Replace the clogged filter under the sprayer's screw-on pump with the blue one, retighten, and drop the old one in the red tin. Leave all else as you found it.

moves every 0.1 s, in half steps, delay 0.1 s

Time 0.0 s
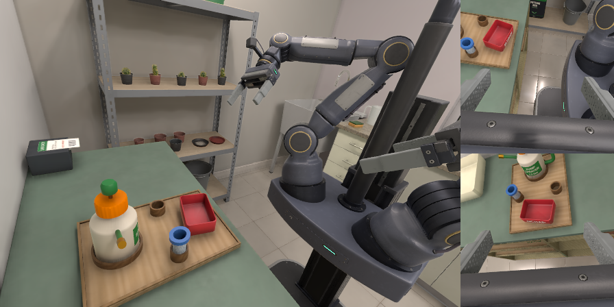C527 R516539410454567441443529577110e617495421 L568532326456564563580497560110e665492321

hold
R500500502 B501496497
B504484488
B507469477
L492498510 B510456468
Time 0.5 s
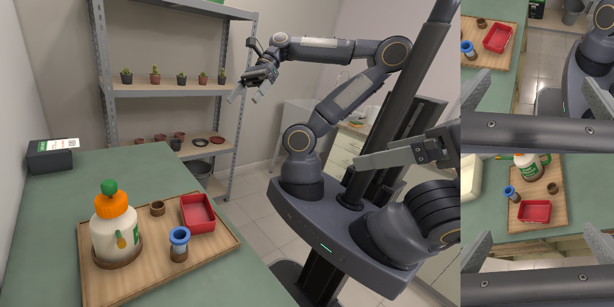C527 R515538414453567442445529578110e616495423 L564532328457564564581497558110e662492321

B512446461
B512442458
B511445460
B510451464
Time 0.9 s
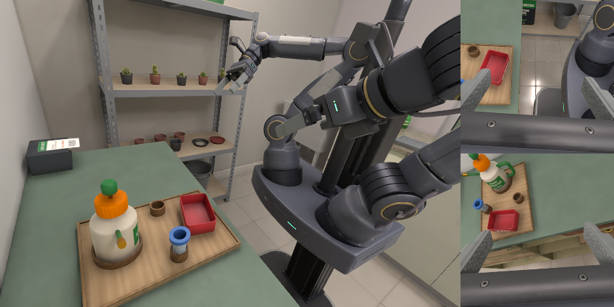C527 R500539441447567448454529584110e603494437 L540532351465564568587497548110e639492331

B509462472
B505478483
hold
hold
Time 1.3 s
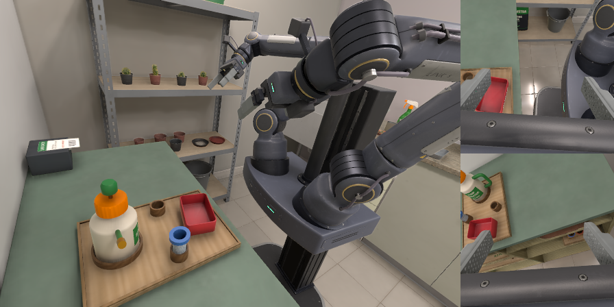C527 R493539459444567451460530587110e595495449 L526532367470564570591497542110e622492341

hold
hold
hold
hold
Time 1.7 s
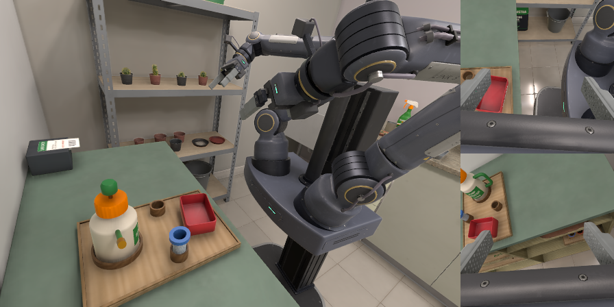C527 R494539458444567451460529587110e595495449 L528532365469564571591497542110e622492341

hold
hold
R495504493498496500500 L494502499498502500500
R489510479498490502495 L485506496496504499500
R476520461497482505500 L472512492490506500500
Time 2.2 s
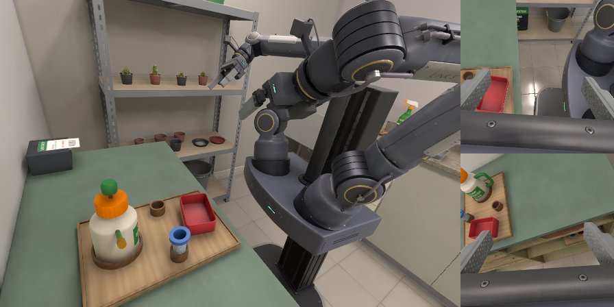C527 R493539457444566450458530586110e595494450 L527532365470565570591497541110e621492341

R467528444495476507490 L461518486486508498496
R459536431493468509500 L451522481482512499500
R454540424491464509495 L444524480482514499494
R452542420491462509500 L440524479480514499500
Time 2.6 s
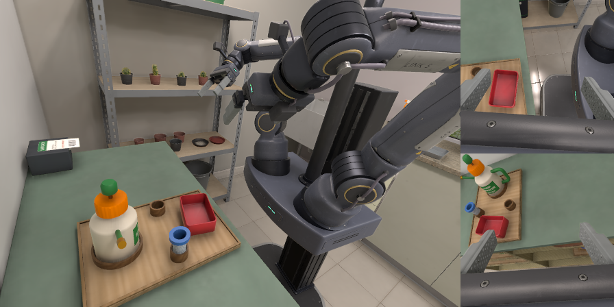C527 R486545445452562438441530575095e589491460 L518536362476572565594500535110e610488342

R454540422492464511495 L442526478480512499500
R456540420492462511500 L442526478480514499500
R456540420492462511495 L442524478480514499496
R454540422492462511500 L442524476480514499500
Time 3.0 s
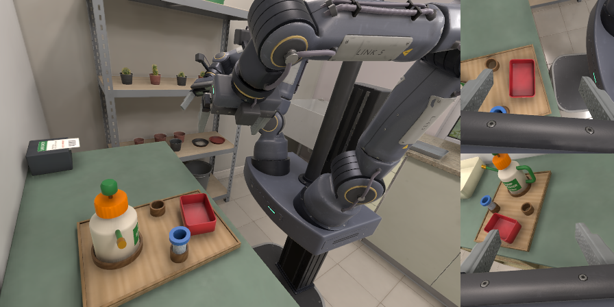C527 R476554428467555423421529554085e568485478 L506541357483581556597503525100e593486345

R456540424494464511495 L444524476480512499500
R456540424494464511500 L446524476480512499500
R456540422491462509495 L444524478478514499495
R456540424491462509500 L444524478480514499500
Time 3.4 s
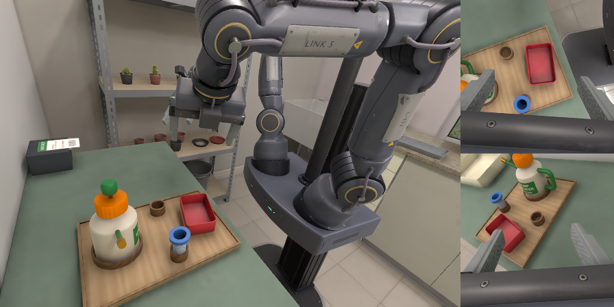C527 R466563412485549414408525530075e537488488 L494547352489589545599505515095e577487347

R456540424492462511495 L444522476480514499500
R458540425492464511500 L445522474480514499500
R461540427492464511495 L446522476480514499496
R459540427492464511500e388580466 L444524476480514499500
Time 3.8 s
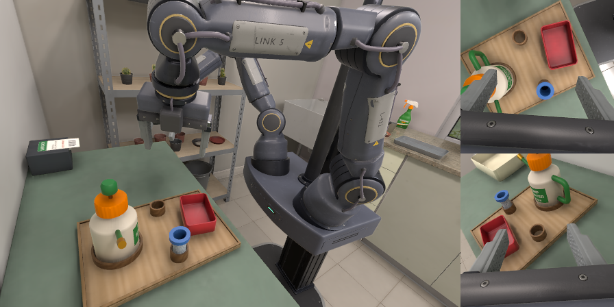C527 R457572396507543410402519502065e508500488 L481552347494595532600505503091e562491349

R457540428493464509495e396586455 L444522476480512499500
R456540426493464509500 L444522476480512499500
R458540425492464511495 L444522474480514499496
R459540427492464511500 L444522474480514499500
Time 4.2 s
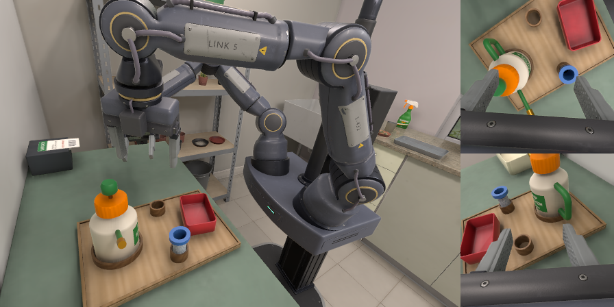C527 R448581380528540413404511474055e486518478 L469557342498598518600504493087e548499352

R457540430491466509496 L444522476480514499500
R460538433493468509500 L448520478482512499500
R465534443493472509500 L457518480484510500500
R475522457495478507500 L470510486488508500500
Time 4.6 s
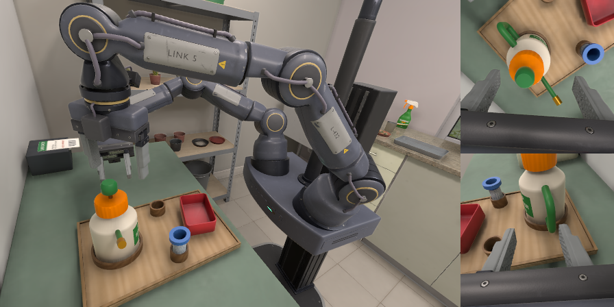C527 R439589366547537420413503451051e473539459 L457561337500600505599501483087e534510354

R486512474497488505500 L484506490492506499497
R494504489 L495502497496502501497
R500500498500500502500 L502500500498500502497
L502498502500500502497
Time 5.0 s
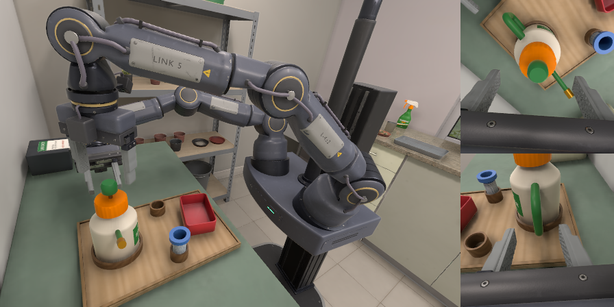C527 R436592361552537423417500444051e471552446 L453563336500600500598500480086e529516354

hold
hold
R502498500
hold
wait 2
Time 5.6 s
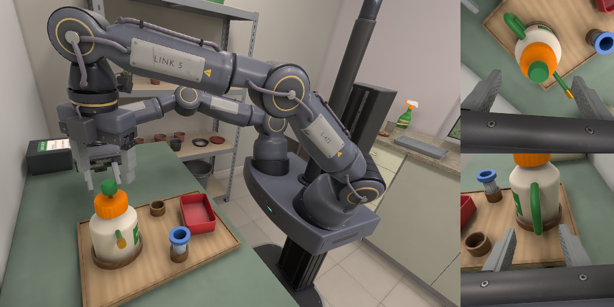C527 R436592361552538423417500444051e471552446 L453563336500600500598500480084e529516354

hold
R504496501 L506498501
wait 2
L504498499
hold
R506498499500500500497 L504500499
R508500497 L504506499
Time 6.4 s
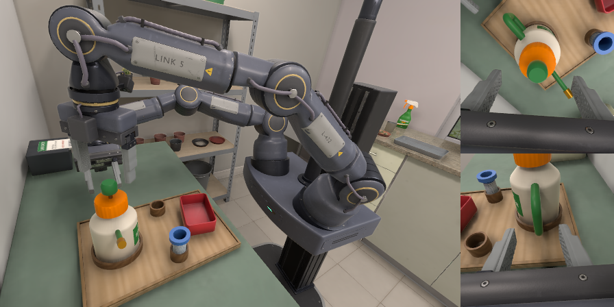C527 R436592361552538423417500444051e471551446 L453563336500600500598500480084e529515354

R509502491 L504512499500500500497
R513508482 L502524500
R520512475500500500489 L502536500500500500492
R525514468 L504548499
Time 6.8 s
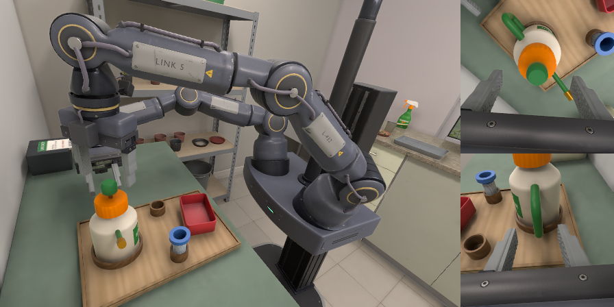C527 R437593359552538423417500444048e471551445 L453565335500600500598500480081e530515354

R529514463500500500495 L504554499500500500497
R527514466 L502552500
R522512470 L502544500
R517510479 L504532499
